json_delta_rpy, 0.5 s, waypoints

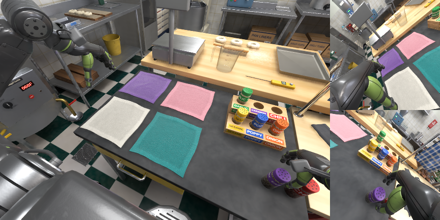R 387 -253 959, 0 1 -100, 100 -1 0, 63, tips 15 8 125, 24 86 126, 7 86 125, -10 41 66, -21 39 60. L 380 415 1128, 0 0 -100, -100 0 0, 96, tips 15 12 123, 21 -106 124, 4 -106 125, -13 -107 122, -28 -104 102. Base. Head 25 48. Camera 93 34 1412, 61 28 -74, 42 -91 0

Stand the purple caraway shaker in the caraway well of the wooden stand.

{"right": {"position": {"x": 0.2, "y": 0.6, "z": -21.6}, "grip": 0.59, "thumb": {"thumb_x": 0.0, "thumb_y": 5.5, "thumb_z": 0.0}, "index": {"index_x": 0.0, "index_y": -2.5, "index_z": 0.0}, "middle": {"middle_x": 0.0, "middle_y": -3.0, "middle_z": 0.0}, "ring": {"ring_x": -0.1, "ring_y": 0.2, "ring_z": -0.2}, "little": {"little_x": 0.1, "little_y": 0.0, "little_z": -1.0}}, "left": {"position": {"x": 0.1, "y": 0.0, "z": 0.2}, "rotation": {"roll": -0.1, "pitch": 0.0, "yaw": 0.0}}}
